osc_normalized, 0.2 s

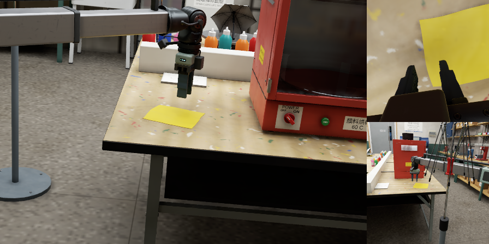R 214 997 798, 0 0 -100, 46 -89 0, 37. Camera 1351 -197 1285, -65 69 -33, 70 71 9

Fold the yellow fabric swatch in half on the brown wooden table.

[0.006, 0.000, -0.123, 0.000, 0.000, 0.000, 0.22]
